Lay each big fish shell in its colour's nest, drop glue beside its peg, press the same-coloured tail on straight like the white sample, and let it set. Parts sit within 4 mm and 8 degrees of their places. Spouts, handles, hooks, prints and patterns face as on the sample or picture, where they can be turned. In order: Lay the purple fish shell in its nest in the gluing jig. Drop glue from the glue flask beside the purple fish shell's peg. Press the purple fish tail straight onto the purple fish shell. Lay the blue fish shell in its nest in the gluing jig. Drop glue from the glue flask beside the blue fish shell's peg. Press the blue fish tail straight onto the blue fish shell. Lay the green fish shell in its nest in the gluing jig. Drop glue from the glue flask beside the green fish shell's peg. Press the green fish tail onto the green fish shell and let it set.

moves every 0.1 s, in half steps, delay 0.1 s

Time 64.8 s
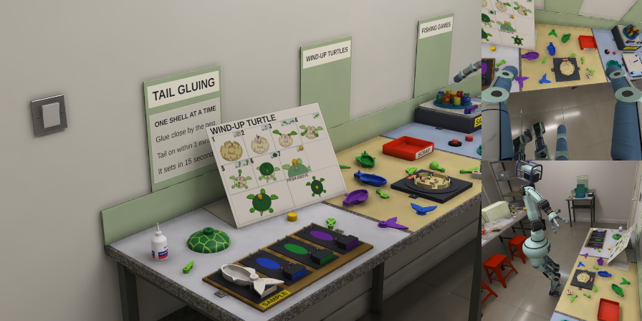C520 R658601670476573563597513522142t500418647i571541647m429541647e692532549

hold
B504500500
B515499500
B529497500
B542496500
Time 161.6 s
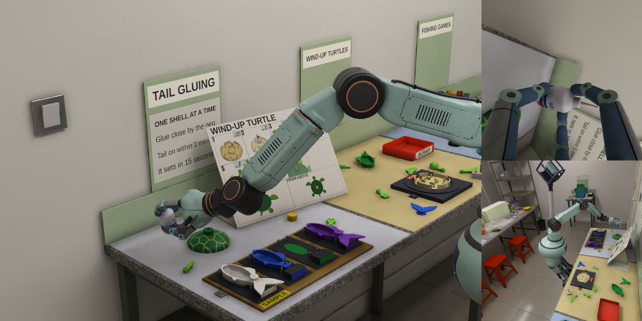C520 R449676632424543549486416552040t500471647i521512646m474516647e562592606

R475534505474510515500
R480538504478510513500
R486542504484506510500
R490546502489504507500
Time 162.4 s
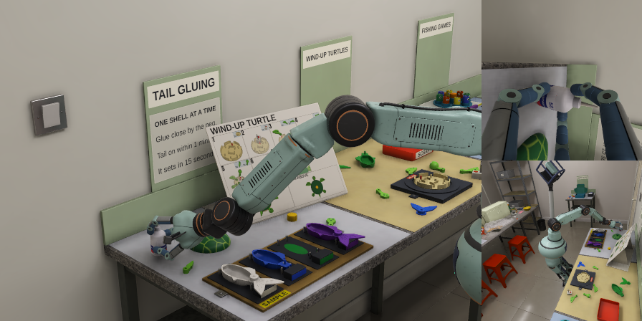C520 R444690633423543547500426567040t500471647i521512646m474516647e558606607

Ri498499499m510491495
hold
R500500500498500499500
R500504500
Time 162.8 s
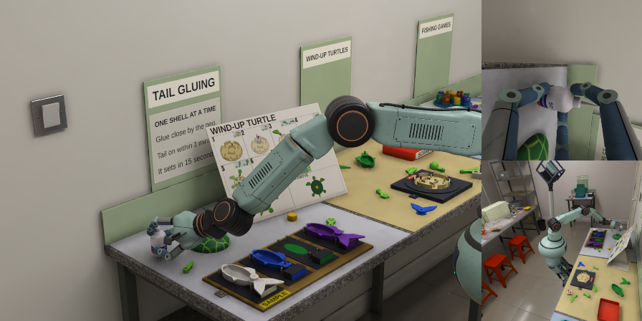C520 R444690633423544547499426568040t500471647i521512646m475516646e558606607

R500508500497500497500
R499510502
R499508502
R500508500
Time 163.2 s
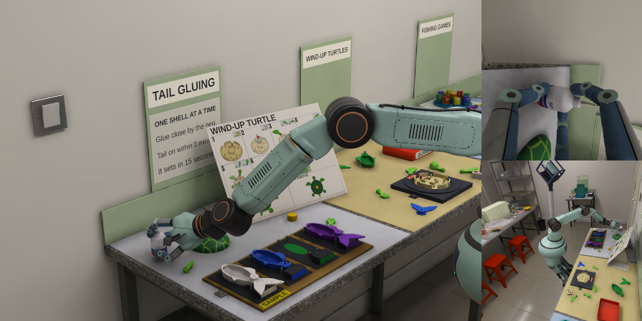C520 R443691633424545546498427569040t500471647i521512646m475516646e558607607

R500508500i496500499m508490496
R500506500
R500506500
R500506500
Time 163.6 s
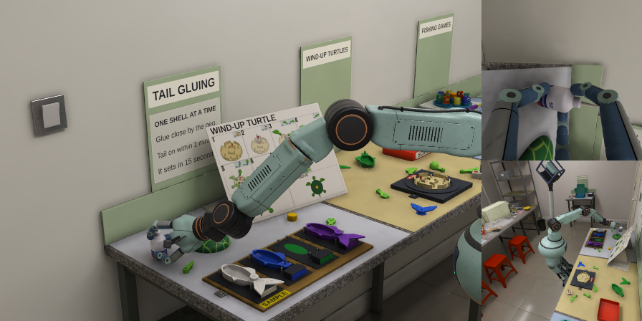C520 R443693633424545546498427569040t500471647i521512646m474516646e558609607

R500500500
hold
hold
hold
hold
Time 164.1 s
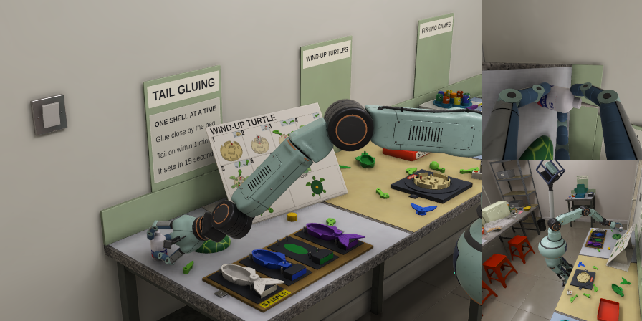C520 R443693633424545546498427569040t500471647i521512646m474516646e558609607

hold
Rt500506498i497500499m508492497
Rt500502499i499500500m503496499
Rt500499500i501500500m499500500
Rt500497500i503501500m498501500
Rt500496500i504503500m496502500
Rt500486500i514508501m488506500
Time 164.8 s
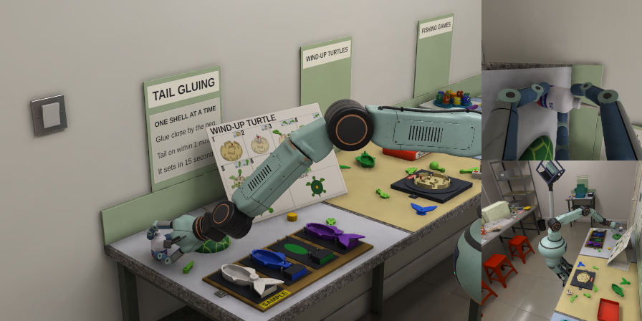C520 R443693633424545546498427569044t500469647i522513646m472518647e558609607

Rt500488500i513508501
Rt500493500m494502500
Ri505503500
hold
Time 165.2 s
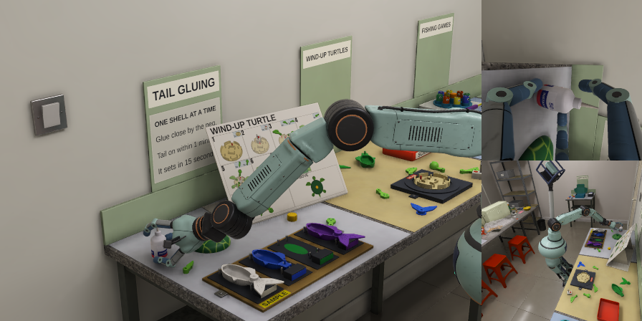C520 R443693633424545546498427569069t500457647i535521647m462522647e558609607

hold
hold
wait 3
R505496497
R514490493
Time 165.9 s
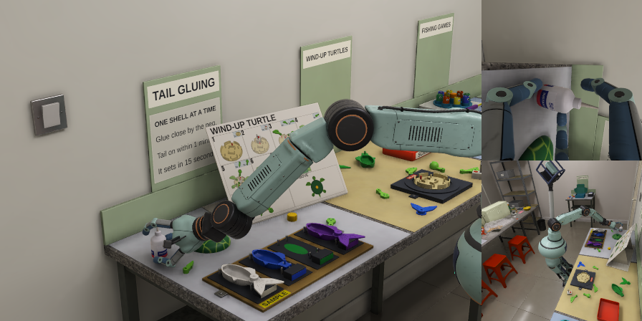C520 R444693633424545546498427569070t500457647i537522647m462522647e558608607

R526476485
R535462477
R539452476
R539446478
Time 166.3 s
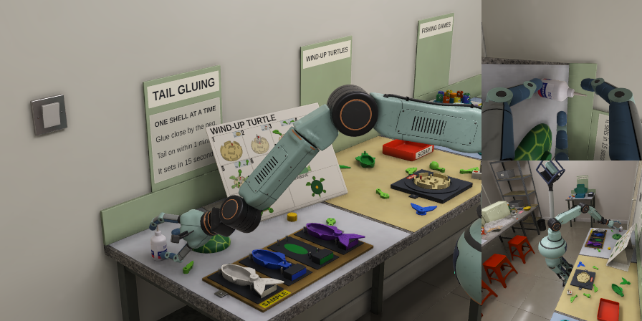C520 R451685629424545546498427569070t500457647i537522647m462522647e561596605

R532450480
R523458485
R515472492
R508482497
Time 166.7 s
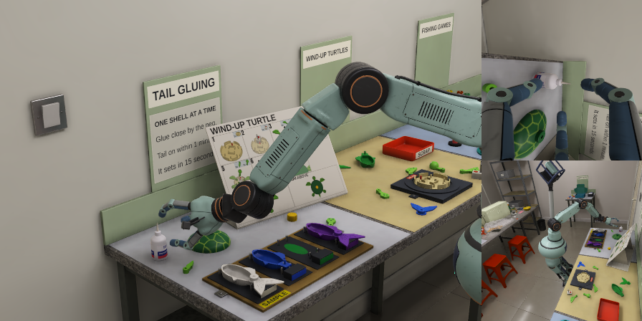C520 R456676626424545546498427569070t500457647i537522647m462522647e564585603

R504492498
R501498498
hold
hold
hold
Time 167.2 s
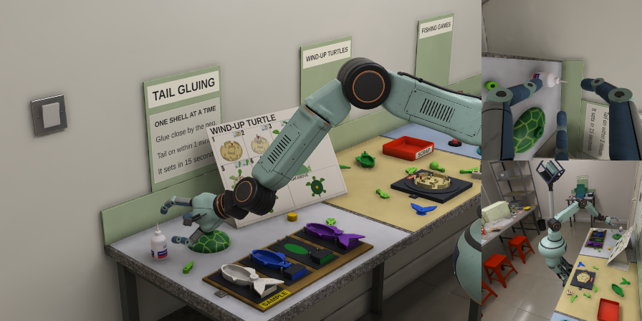C520 R457675625424545546498427569070t500457647i537522647m462522647e565584603

Rt500496501i504502501m497502501
Rt500484503i514508503m487507503
Rt500475503i525514502m476514502
Rt500466499i528516499m472516499
Rt500477497i521512497m479512497
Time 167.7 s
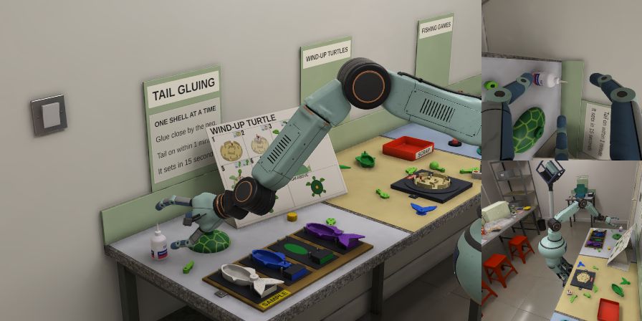C520 R457675625424545546498427569123t500430650i560535650m440534650e565584603

Rt500487497
Rt500496498
Rt500499499
Rt500503499i498498499m502499499
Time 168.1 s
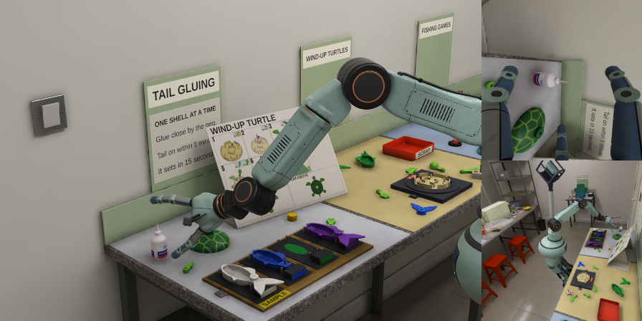C520 R457675625424545546498427569142t500418647i571541647m429541647e565584603

R509498505500498497500t500513500i490494500m510494500
R519496511501496493500t500513500
R542492522499494486500t500510500i491495499m509495499
R564492533500492479500t500506500i491495499m509495499
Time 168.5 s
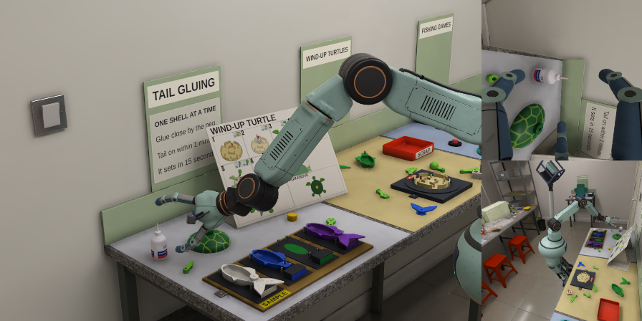C520 R462674628425550544492428569122t500432647i560535647m440534647e567579606

R581488543501490474500t500505500i491495500m509495500
R592490547502488470500t500505500i490494500m510494500
R599490547502486470500t500506500i489494500m510494500
R600492549503486471500t500507500i490494500m510494500
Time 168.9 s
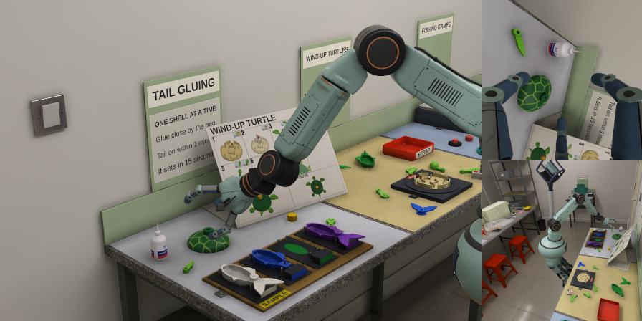C520 R481672637433563538472430566099t500439647i548528647m452528647e577564613

R602494547505486473500t500508500i490494500m510494500
R600496546505486473500t500508500i490494495m510494496
R600498546505484473500t500508500i490494492m510494492
R600500546506484474500t500508500i488493487m512494487
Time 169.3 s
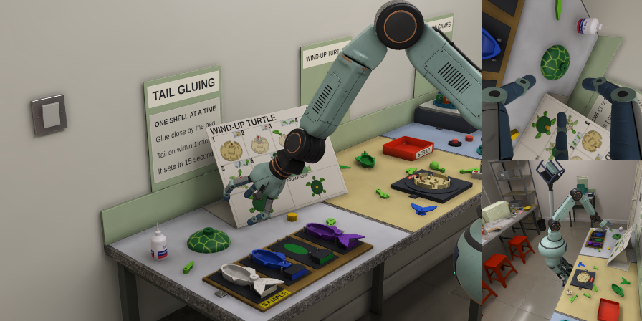C520 R503671647442574533451436559072t500449647i535520642m465520643e589553619

R602500547508484475500t500511496i490494491m510495490
R600502546507482477500t500512492i491495494m509495494
R600504546508482475500t500512489i492496498m508495498
R600504546508482475500t500512490m505497499
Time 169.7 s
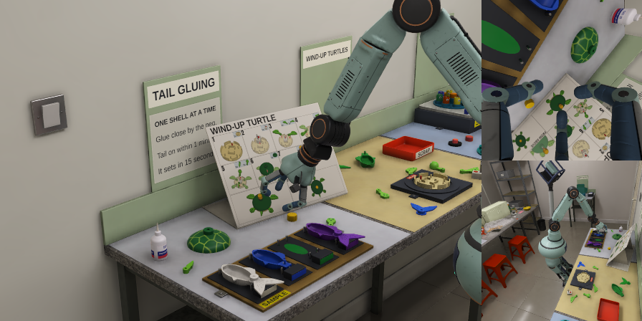C520 R525671656452582530433443548044t500463639i523513633m477514633e599546624

R601506544507482477500t500510494m503498500
R601510544507482477500t500507497i499499500
R601512544508482475500t500505499
R603512543506482474500t500505499
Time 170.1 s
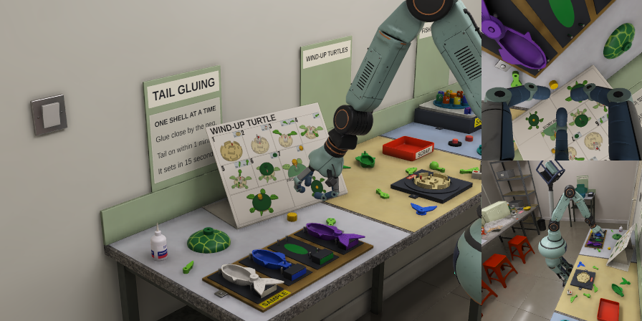C520 R548673666462588529418453534032t500474633i520512633m480512633e608541628

R604516541505484475500t500494501i497498498m504498498
R604518541504484477500t500502500i499500500m501500500
R601522542504482477500i501500500
R601524542501482477500i501501501
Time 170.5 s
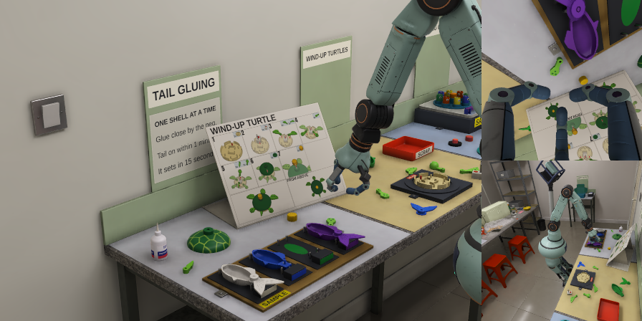C520 R570676674474593527408468521029t500476633i519511632m481511633e615539632

R603526540498484477500m499500500
R598528539497484479500
R599532537494482479500
R604536536491480479500
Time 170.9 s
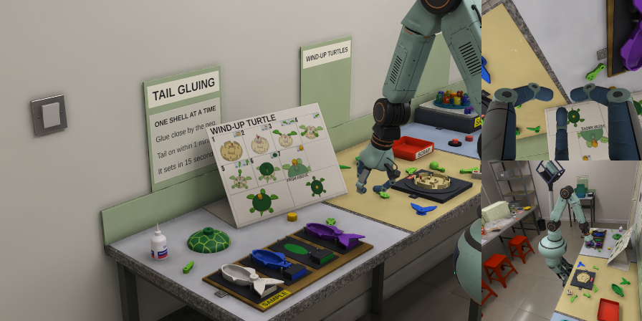C520 R591681682486597521402484509029t500477633i519512633m480511633e619540639

R604538536489482482500
R602540534487482484500
R599542532486480486500
R590542527485482487500
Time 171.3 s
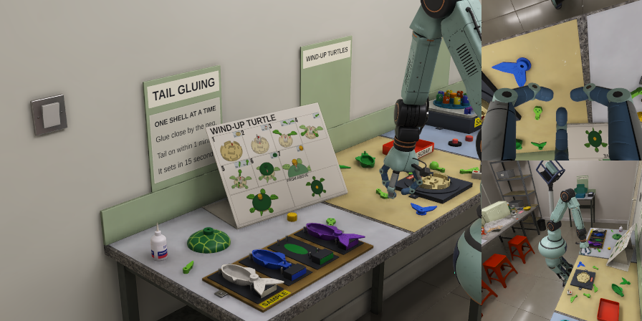C520 R612688688495599510400495495029t500477633i519512633m480511633e623545652

R578538522485484490500
R561530515490488494500
R542522512494492495500
R525514508495496496500
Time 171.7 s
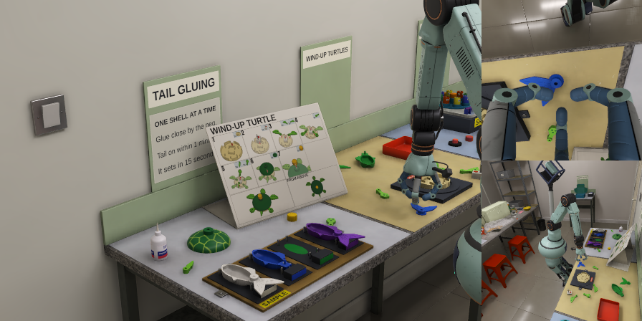C520 R626695692499600501401499486029t500477633i519512633m480511633e628550662

R513506503498498499500
R506504500
hold
hold
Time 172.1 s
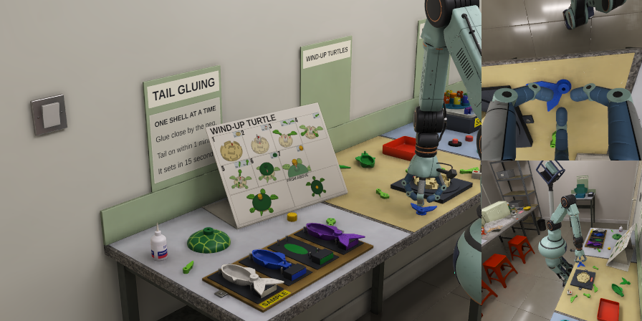C520 R628696692499600500401499485029t500477633i519512633m480511633e628551663

hold
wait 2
R498506499
R497514497498502499500
R497520497
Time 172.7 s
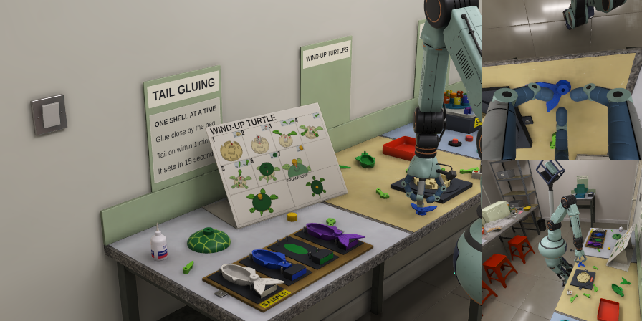C520 R628698692500600500401500486029t500477633i519512633m480511633e628552664

R497524497501502498500
R500524497
R501518498
R500512500
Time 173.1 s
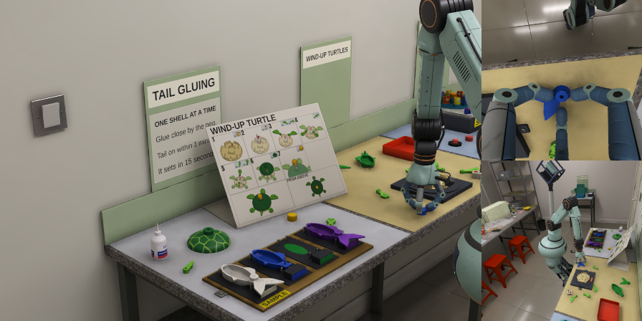C520 R628702692501600500401501486029t500477633i519512633m480511633e626555667

R500508500
R500504500
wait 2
Rt500505500i496497500m504498500
hold
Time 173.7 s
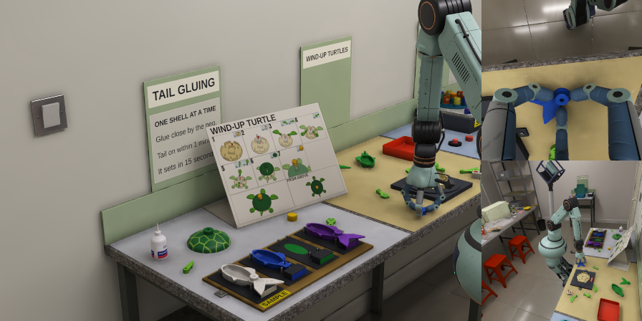C520 R628703692501600500401501486029t500478633i519511633m481511632e626557668

Ri496497500m504498500
Rt500503500i495497500m504498500
Rt500499500i499500500m504498500
Rm504498500
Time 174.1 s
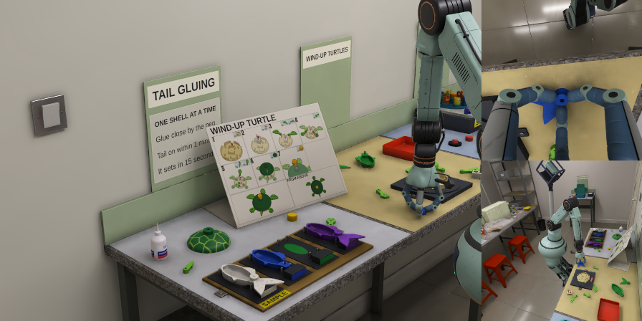C520 R628703692501600500401501486018t500483633i515509633m486508632e626557668

Rt500499500i499499499m500499500
Rt500503498i494496496m503498497
Rt500506497i491495494m506496495
Ri493496496m506497496
